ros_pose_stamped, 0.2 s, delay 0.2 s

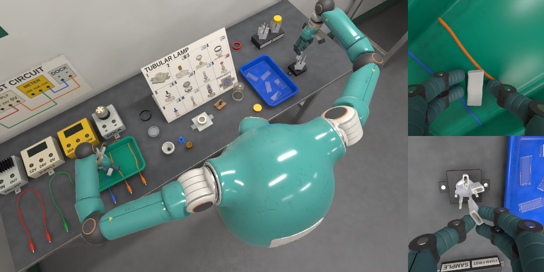R 505 -467 129, -1 12 -99, -20 97 12, 1, tips 0 -9 145, 12 11 147, -12 7 146. L 319 580 20, 1 1 -100, -57 -82 -1, 28, tips 0 23 145, 12 -21 147, -12 -22 147. Base. Camera -126 239 1074, 38 -10 -92, -36 -93 -5
right_pose: {position: {x: 0.5054, y: -0.4674, z: 0.1291}, orientation: {x: -0.099, y: 0.993, z: 0.059, w: 0.001}}
right_gripper: {position: 0.0007}
right_thumb: {thumb_x: 0.0000, thumb_y: -0.0091, thumb_z: 0.1453}
right_index: {index_x: 0.0115, index_y: 0.0106, index_z: 0.1466}
right_middle: {middle_x: -0.0115, middle_y: 0.0068, middle_z: 0.1462}
left_pose: {position: {x: 0.3188, y: 0.5798, z: 0.0199}, orientation: {x: -0.954, y: 0.298, z: -0.003, w: 0.006}}
left_gripper: {position: 0.0275}
left_thumb: {thumb_x: 0.0000, thumb_y: 0.0228, thumb_z: 0.1453}
left_index: {index_x: 0.0115, index_y: -0.0215, index_z: 0.1469}
left_middle: {middle_x: -0.0115, middle_y: -0.0221, middle_z: 0.1467}
base: {forward: 0.0000, left: 0.0000, turn_left: 0.000}

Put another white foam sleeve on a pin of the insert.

right_pose: {position: {x: 0.5054, y: -0.4673, z: 0.1219}, orientation: {x: -0.099, y: 0.993, z: 0.059, w: 0.001}}
right_gripper: {position: 0.0001}
right_thumb: {thumb_x: 0.0000, thumb_y: -0.0078, thumb_z: 0.1447}
right_index: {index_x: 0.0115, index_y: 0.0089, index_z: 0.1459}
right_middle: {middle_x: -0.0115, middle_y: 0.0069, middle_z: 0.1458}
left_pose: {position: {x: 0.3186, y: 0.5800, z: 0.0190}, orientation: {x: -0.954, y: 0.298, z: -0.003, w: 0.007}}
left_gripper: {position: 0.0196}
left_thumb: {thumb_x: 0.0000, thumb_y: 0.0190, thumb_z: 0.1456}
left_index: {index_x: 0.0115, index_y: -0.0164, index_z: 0.1469}
left_middle: {middle_x: -0.0115, middle_y: -0.0171, middle_z: 0.1467}
